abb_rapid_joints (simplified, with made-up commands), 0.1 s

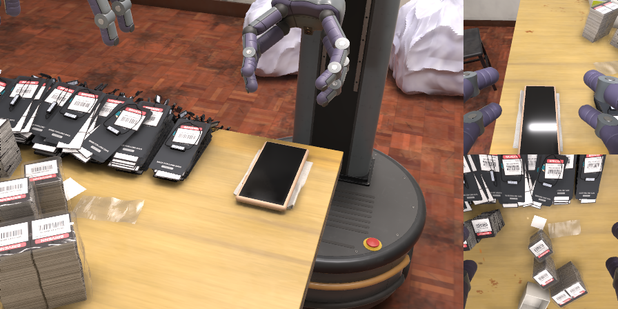R joints 109 51 -97 89 102 -98 -51, 693 -300 261, 0 0 -100, 0 100 0, 151, tips 22 -87 176, 22 87 176, -22 87 176, -22 -87 176. L joints 115 26 -115 127 -139 81 22, 570 -13 154, 86 -2 -51, -3 -100 0, 91, tips 22 55 176, 22 -55 176, -22 -56 176, -22 55 176. Torso joints 521. Camera 1292 136 547, -77 -25 -58, -31 95 0
T_ROB_R: MoveAbsJ [109.1,50.5,-96.6,89.2,102.1,-98.3,-51.1], v10, fine, tool0;
T_ROB_R: g_MoveTo 151.3;
T_ROB_R: Set_thumb [22.1,-87.4,176.0];
T_ROB_R: Set_index [22.1,87.2,176.1];
T_ROB_R: Set_middle [-22.1,87.2,176.1];
T_ROB_R: Set_ring [-22.1,-87.2,176.1];
T_ROB_L: MoveAbsJ [114.9,25.6,-114.6,127.4,-139.4,80.8,22.1], v10, fine, tool0;
T_ROB_L: g_MoveTo 91.4;
T_ROB_L: Set_thumb [21.9,55.5,176.1];
T_ROB_L: Set_index [22.1,-55.1,176.0];
T_ROB_L: Set_middle [-22.1,-55.5,175.8];
T_ROB_L: Set_ring [-22.1,55.4,175.8];
Set_torso [520.6];

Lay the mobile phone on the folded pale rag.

T_ROB_L: MoveAbsJ [116.0,26.5,-112.9,127.6,-135.8,80.7,20.0], v150, fine, tool0;
T_ROB_L: g_MoveTo 91.7;
T_ROB_L: Set_thumb [21.9,55.7,176.1];
T_ROB_L: Set_index [22.1,-55.5,176.0];
T_ROB_L: Set_middle [-22.1,-54.7,176.5];
T_ROB_L: Set_ring [-22.1,55.1,176.4];
